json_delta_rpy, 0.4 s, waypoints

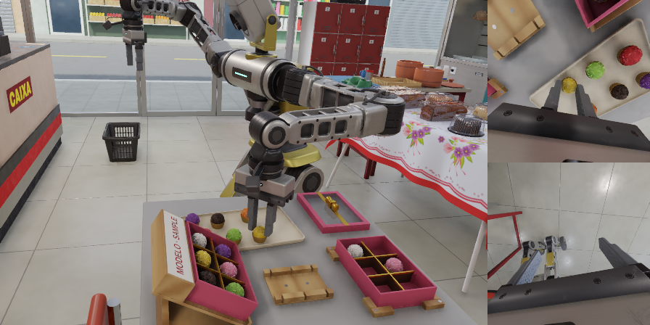R 352 -354 241, 0 0 -100, 0 -100 0, 110. L 349 502 37, 1 0 -100, 46 -89 0, 28. Camera 748 1056 455, -49 -78 -38, -86 51 6

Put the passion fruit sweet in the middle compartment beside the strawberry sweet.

{"left": {"position": {"x": -6.5, "y": 10.5, "z": 37.7}, "grip": 0.23}}
